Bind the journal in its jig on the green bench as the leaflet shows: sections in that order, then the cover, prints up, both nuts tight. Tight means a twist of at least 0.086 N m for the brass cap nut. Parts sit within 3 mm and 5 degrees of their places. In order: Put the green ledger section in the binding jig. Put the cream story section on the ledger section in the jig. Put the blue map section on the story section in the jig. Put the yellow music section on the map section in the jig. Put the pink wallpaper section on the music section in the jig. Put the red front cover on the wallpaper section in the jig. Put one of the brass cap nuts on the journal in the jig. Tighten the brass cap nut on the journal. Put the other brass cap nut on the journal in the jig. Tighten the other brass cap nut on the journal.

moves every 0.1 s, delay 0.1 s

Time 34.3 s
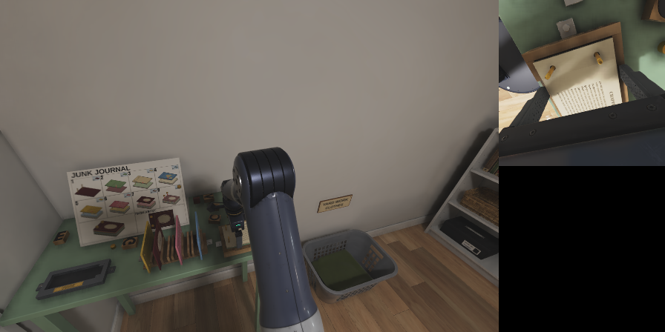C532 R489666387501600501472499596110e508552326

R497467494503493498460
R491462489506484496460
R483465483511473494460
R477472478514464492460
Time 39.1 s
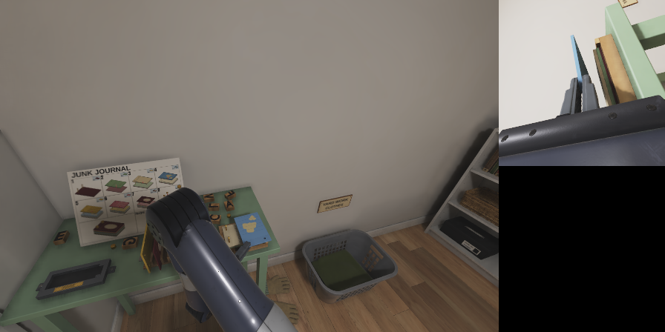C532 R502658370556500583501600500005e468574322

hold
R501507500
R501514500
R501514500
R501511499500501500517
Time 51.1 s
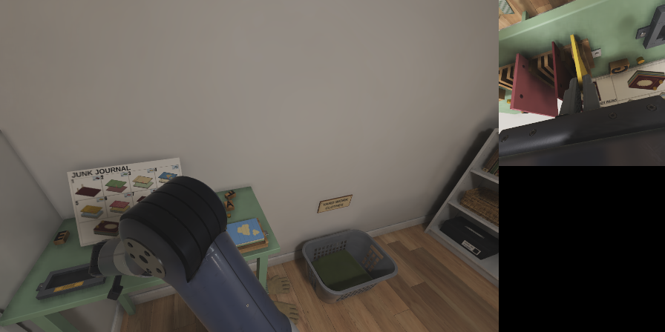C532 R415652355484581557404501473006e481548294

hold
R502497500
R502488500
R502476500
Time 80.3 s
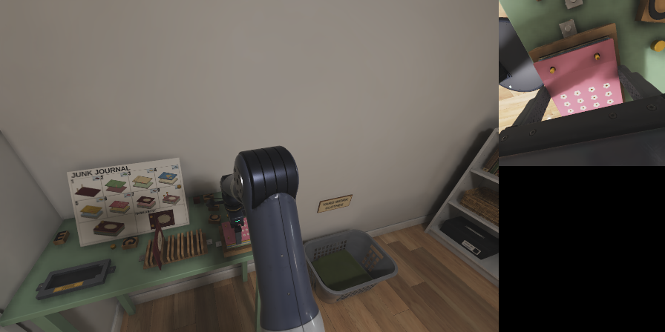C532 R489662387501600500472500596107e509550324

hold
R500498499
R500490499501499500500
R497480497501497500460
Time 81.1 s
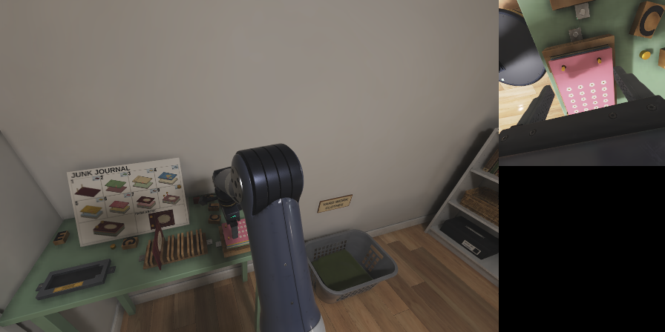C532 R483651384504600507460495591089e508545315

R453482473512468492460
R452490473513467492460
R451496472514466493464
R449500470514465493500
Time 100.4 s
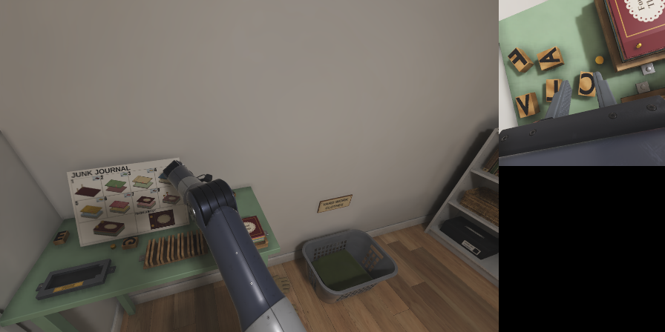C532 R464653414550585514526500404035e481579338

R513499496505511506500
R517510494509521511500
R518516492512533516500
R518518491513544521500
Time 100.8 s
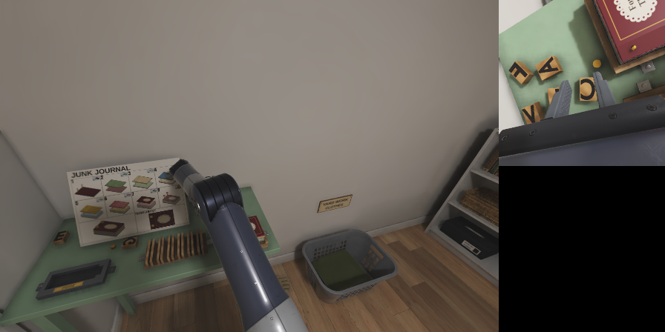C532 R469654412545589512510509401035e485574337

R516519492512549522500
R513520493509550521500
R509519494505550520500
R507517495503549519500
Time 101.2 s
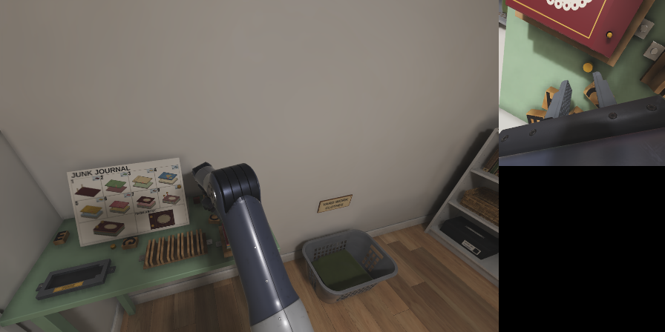C532 R475663409522597505440518422035e495567337

R504512496501539515500
R502507497499527510500
R501503499499514505500
hold
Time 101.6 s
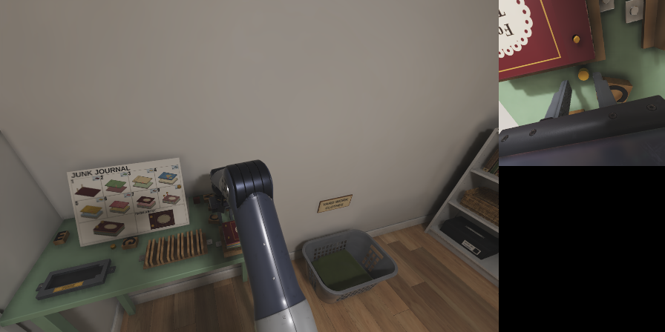C532 R477668407502600500405502470035e501566339

hold
R500506498
R499513497500500501494
R499515498
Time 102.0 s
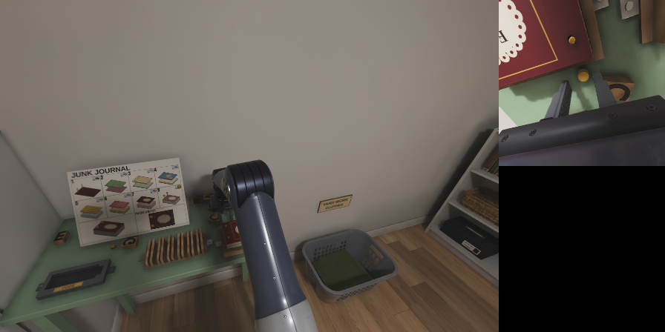C532 R477670407500600500404500473035e501567339

R500511499
R501508499
R501505499500499500470
hold
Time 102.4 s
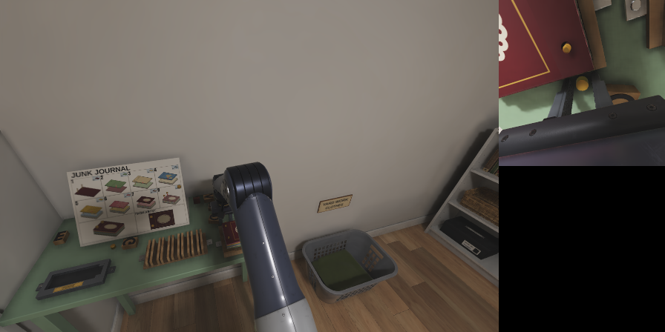C532 R477675407500600500404500473029e501569341

R499501499500500500500
hold
hold
R500496499
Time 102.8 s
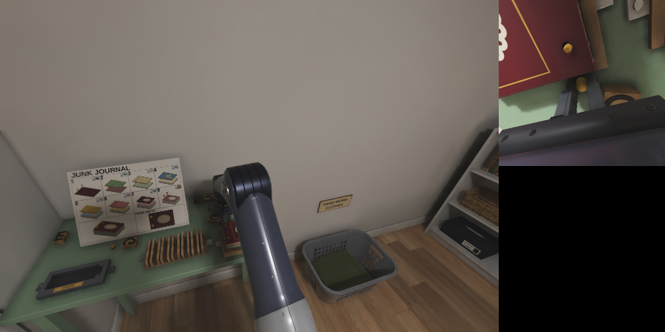C532 R477676407500600500404500473016e501569341

R500490499500498500500
R501482499500488500500
R501477499500476500500
R501475500500461500500
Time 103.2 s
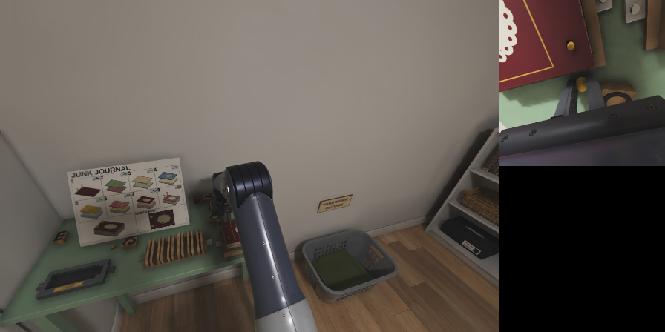C532 R477671407500600500408500461016e502566339

R501475500500449500500
R501476499500444500500
R501476498500444499500
R501479495501444499500
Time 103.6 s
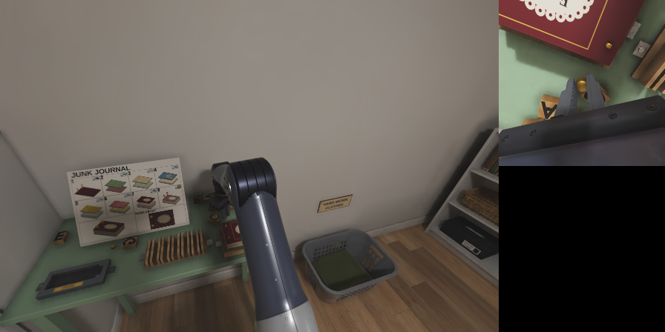C532 R477660407500600500459499409016e503562336

R502481491501443500500
R503486483500443500500
R503491476500442500500
R503496474500442500500
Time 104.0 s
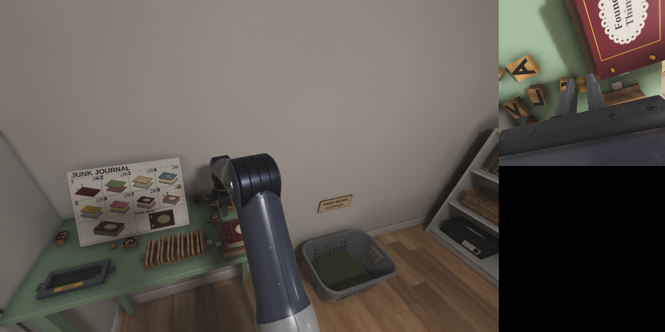C532 R477654403500600500532500405016e504558331

R504499474500442499500
R504501477500443499500
R503502480500445500500
R502503487500456500500
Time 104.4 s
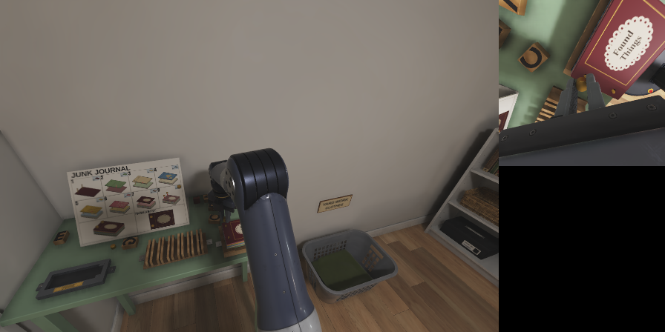C532 R479653392500600500593500464016e505552324

R502502492500470500500
R501500496500485500500
hold
R501500499500499500500
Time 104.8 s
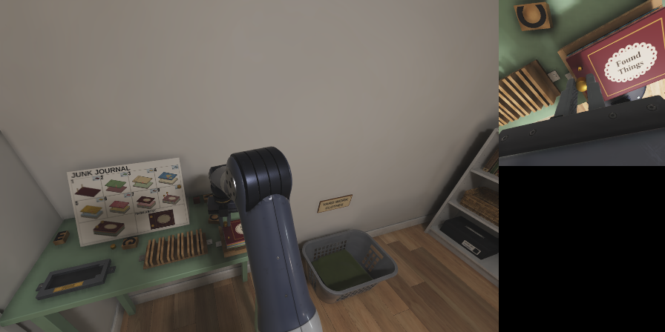C532 R479654388500600500599500511016e506550322

hold
hold
R500503505
R500506509
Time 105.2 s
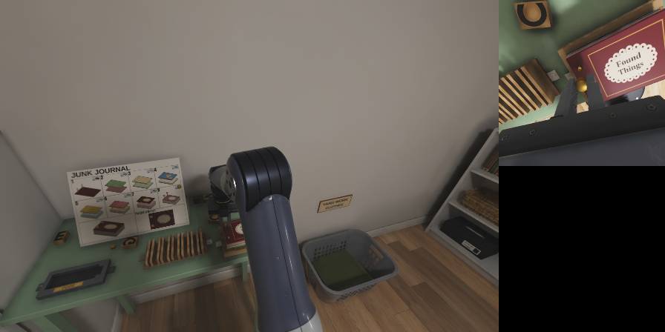C532 R479654388500600500599500512016e506550322

R501508508
R501507505
R500505502
R500503500
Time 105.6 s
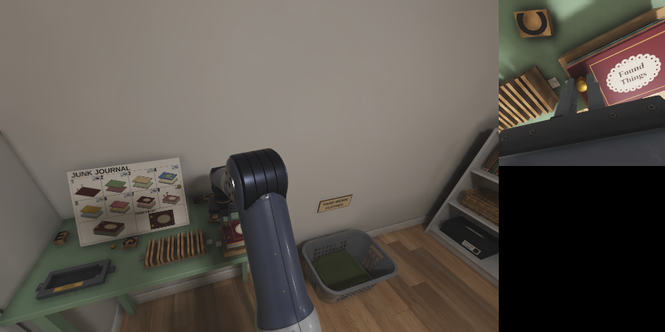C532 R479658392500600500599500512016e505553326

R501504499
R501504499
hold
hold
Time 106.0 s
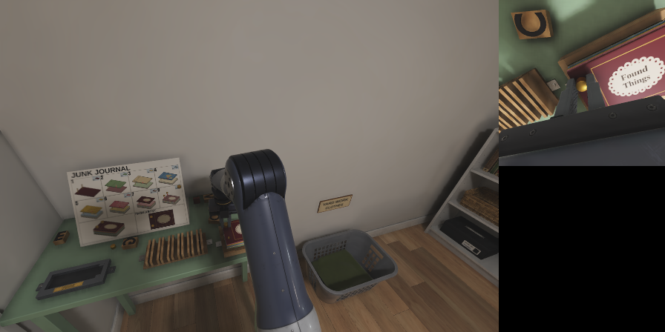C532 R479660392500600500599500512016e505553326

R501500500500525501500
R501500500500550501500
R501500499500559500500
R501500499500559500500
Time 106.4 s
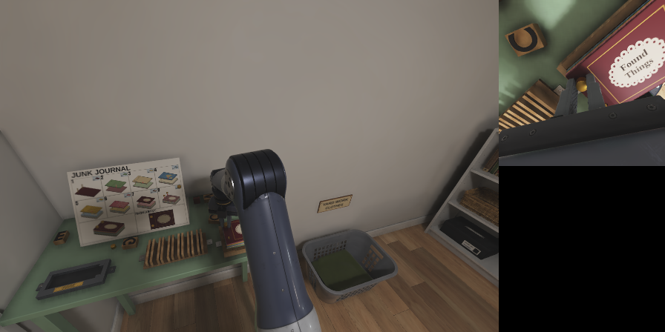C532 R479660392500600500597500475016e505553327

R501500499500560501500
R501500499500560501500
R501500499500559501500
R501500499499559501500
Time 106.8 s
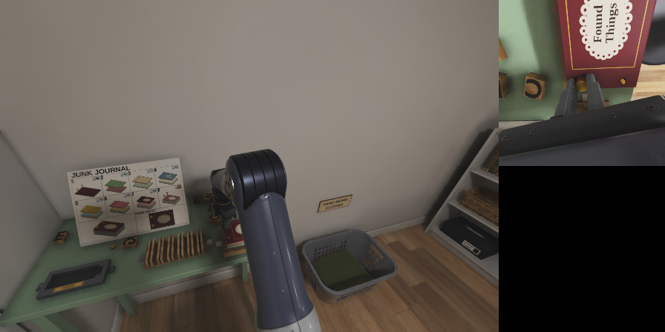C532 R479660392500600500541500409016e505553326

R501500499499559501500
R501500499500559500500
R501500500500560500500
R500500500499560500500
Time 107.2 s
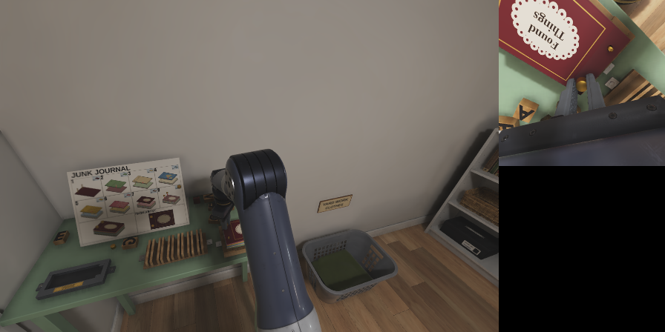C532 R479660392500600500455500411016e505553326

R500500500500560501500
R500500500500560501500
R501500500500560501500
R501500500500559501500
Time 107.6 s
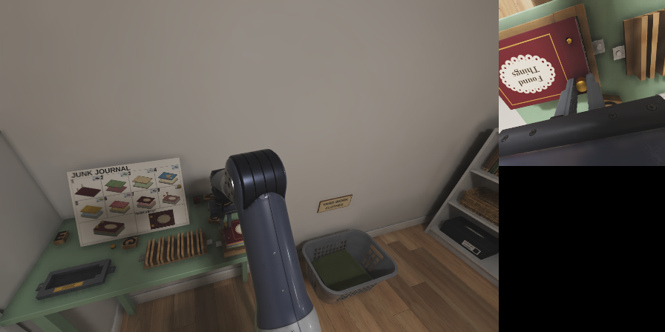C532 R479660392500600500402500480016e505553326

R501500500500560501500
R501500500500560501500
R501500500500560501500
R501500500500559501500
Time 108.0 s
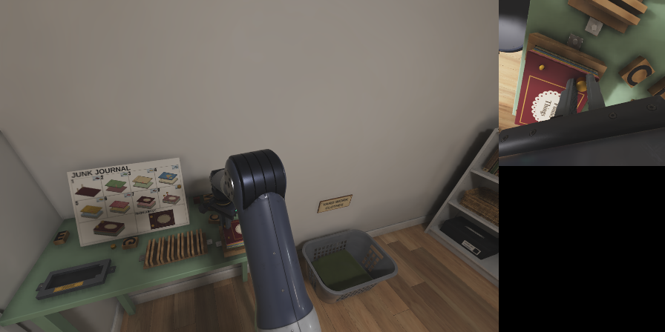C532 R479660392500600500423500564016e505553326

R501500500500560501500
R501500500500561501500
R501500500500560500500
R501500499500551500510
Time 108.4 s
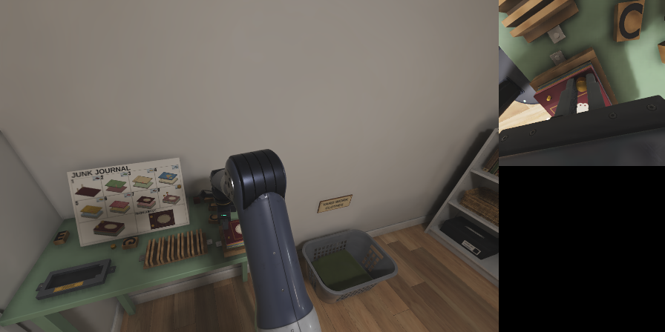C532 R479660392500600500502500600016e505553326

R502500499500509500500
R502499499500465500500
R501498499500444500500
R500498499500441500500
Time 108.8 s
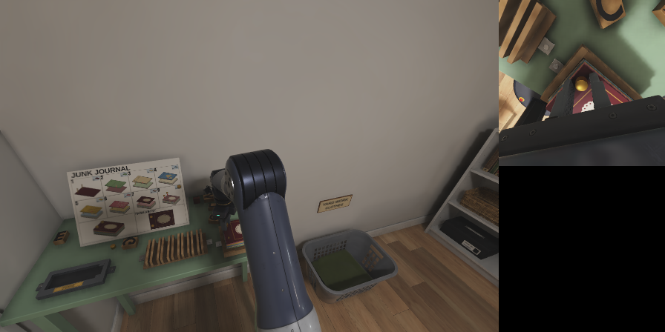C532 R479660392500600500519500598026e505553326

R500499500500440500500
R500499500500440500500
R501499499501439500500
R501498499501440500500
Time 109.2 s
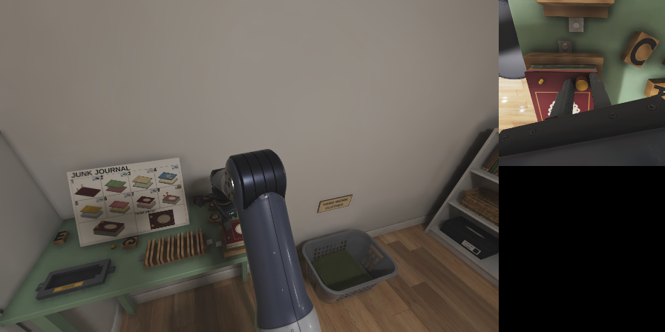C532 R479660392500600499435500576026e505554326

R501498499500440500500
R501499500500440499500
R501500500501441499500
R500500499500441500500
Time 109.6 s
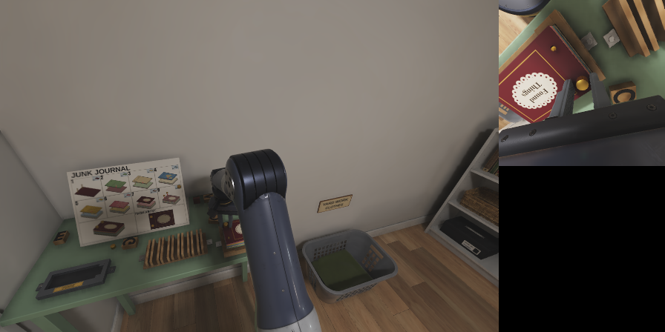C532 R479659392500600500400500496026e505553326

R500499499500440500500
R501499499500440500500
R501499499501440500500
R501500500501440500500
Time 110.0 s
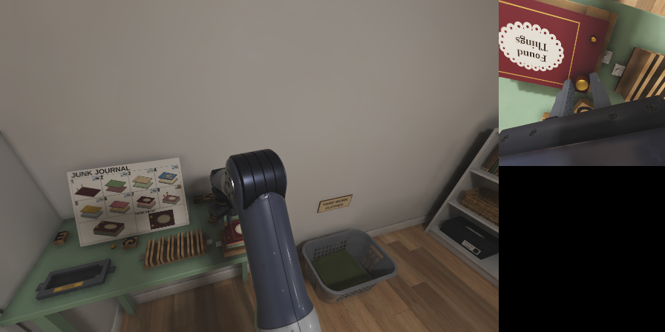C532 R479659392500600500440500420026e505553326

R501499500500441499500
R501499499500440499500
R500499499500440500500
R500500499500440500500
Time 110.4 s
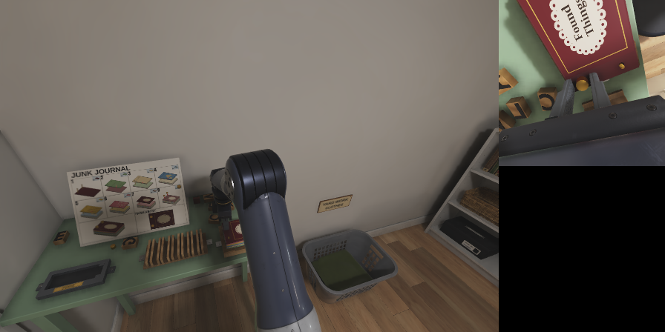C532 R479659392500600500526500403026e505553326

R501500499501441500500
R501499499501441500500
R501499500500440500500
R500499500500443500474
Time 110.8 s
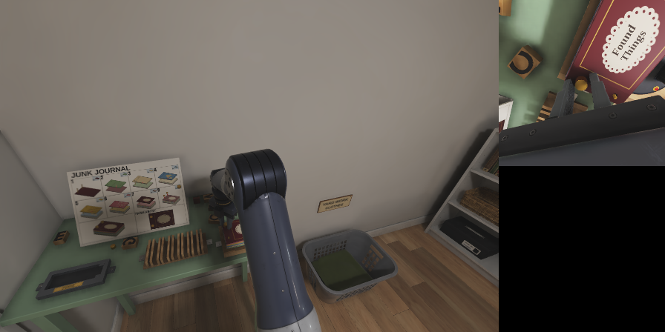C532 R479659392500600500591500459026e505553326

R501500499500465500500
R501499499501487500500
hold
hold
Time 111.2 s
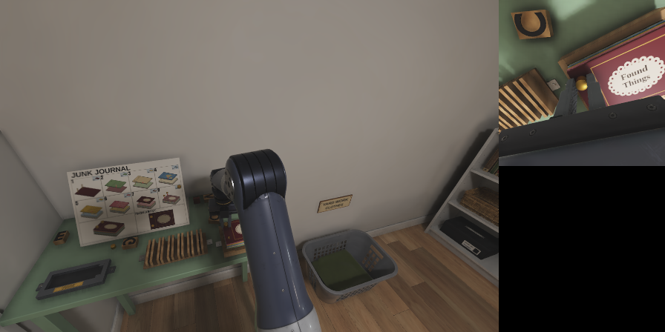C532 R479659392500600500599500513017e505553326

hold
R501499499500525500500
R501499499500550500500
R501499499499560501500
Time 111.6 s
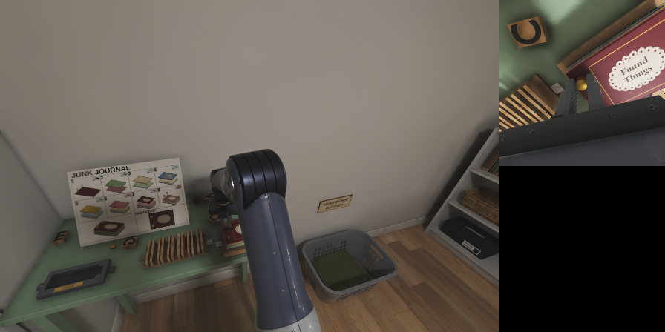C532 R479659392500600500599500487017e505553326

R501499499499559501500
R501499500500559500500
R501499500500559500500
R501499499500559500500
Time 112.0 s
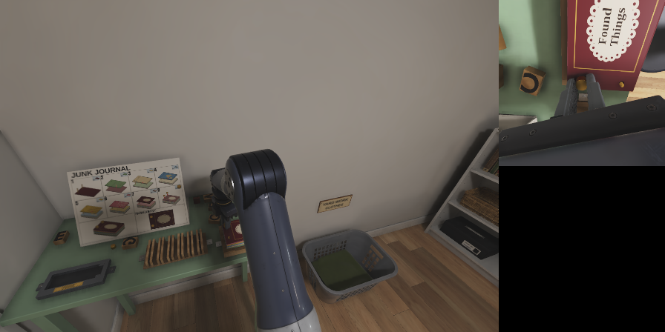C532 R479659392500600500552500414017e505553326

R501499499500560500500
R501499499500559501500
R501499499500559501500
R501499499499559501500
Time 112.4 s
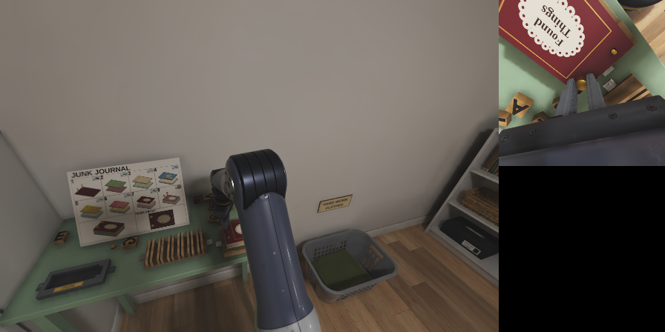C532 R479659392500600500465500406017e505553326

R501499499499560500500
R501499499499560500500
R501499499500559501500
R501499499500560501500
